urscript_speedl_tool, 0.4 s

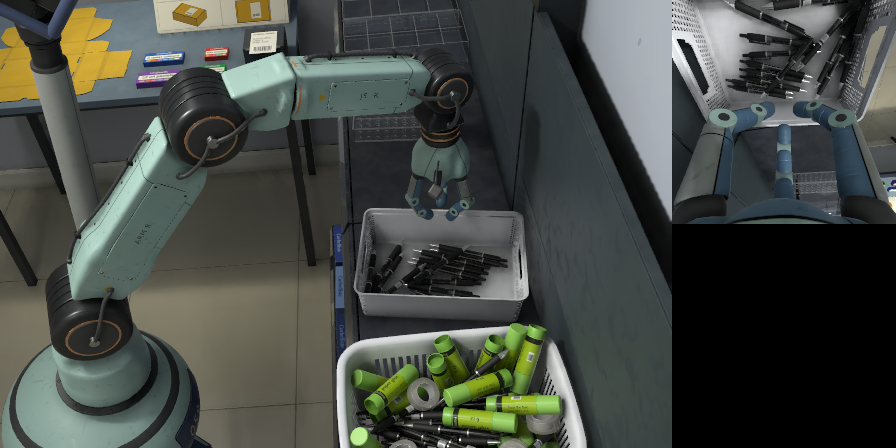R 102 881 933, 1 100 -1, -77 1 64, 25, tips 0 -20 146, 17 11 146, -18 10 146. Base. Camera 1012, -6 69 72, 100 8 0

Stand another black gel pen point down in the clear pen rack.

speedl(in_tool([0.019, -0.016, 0.136, 0.00, 0.00, 0.37]), a=5)
rq_move(236)
set_thumb([0.000, 0.016, -0.006])
set_index([-0.024, -0.013, -0.008])
set_middle([0.020, -0.014, -0.009])
set_base([0.000, 0.000, 0.000])
